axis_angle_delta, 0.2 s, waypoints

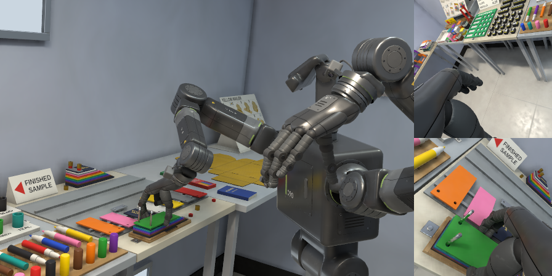R 449 -152 43, 0 0 -100, 67 -74 0, 56, tips 15 11 125, 24 82 125, 6 82 126, -10 43 56, -22 42 50. L 382 494 354, 0 0 -100, -100 0 0, 96, tips 15 12 123, 21 -106 124, 4 -106 125, -13 -107 122, -28 -104 102. Base. Camera 788 1195 556, -32 -93 -19, -95 31 10

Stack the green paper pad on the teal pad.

right position: 0.0 0.1 -0.2; gripper: 5.9; thumb: 0.0 -0.2 0.0; index: 0.0 0.2 0.0; middle: 0.0 0.2 0.0; ring: 0.0 -0.1 0.0; little: 0.1 -0.1 0.0
left position: 0.0 0.0 0.0; rotation: 0.25 -0.97 0.05 0.1
